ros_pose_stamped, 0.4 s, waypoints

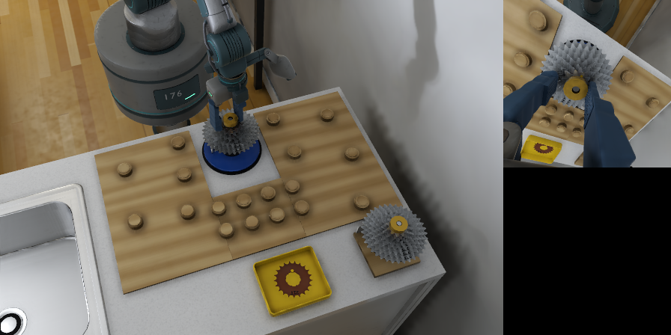R 443 59 139, -1 5 -100, -5 100 5, 48. Base. Camera 1186 -298 1160, -48 26 -84, 47 88 0
pose: {position: {x: 0.4426, y: 0.0587, z: 0.1389}, orientation: {x: 0.027, y: -0.999, z: -0.027, w: 0.002}}
gripper: {position: 0.0481}
base: {forward: 0.0000, left: 0.0000, turn_left: 0.000}

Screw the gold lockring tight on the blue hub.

pose: {position: {x: 0.4407, y: 0.0503, z: 0.1540}, orientation: {x: 0.024, y: -0.995, z: -0.047, w: 0.080}}
base: {forward: -0.0001, left: 0.0000, turn_left: 0.000}
